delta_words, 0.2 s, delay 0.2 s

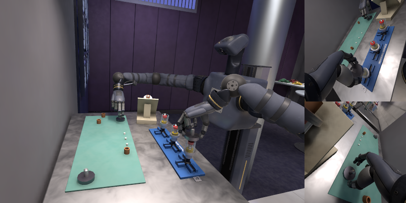R -161 371 1005, 0 100 0, 21 0 -98, 61, tips 15 9 125, 24 85 125, 6 85 125, -10 40 66, -21 39 60. L 169 279 599, 0 100 0, 94 0 -35, 43, tips 15 -17 124, 24 -74 125, 6 -76 125, -10 -43 56, -22 -42 51. Base. Camera 1281, 2 27 96, 100 -8 0

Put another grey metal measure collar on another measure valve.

R down 22 open 1t500500500i500500500m500500500r500500500l500500500 L right 0 close 15t501485497i498506499m500510498r500501500l500500500 B500500500
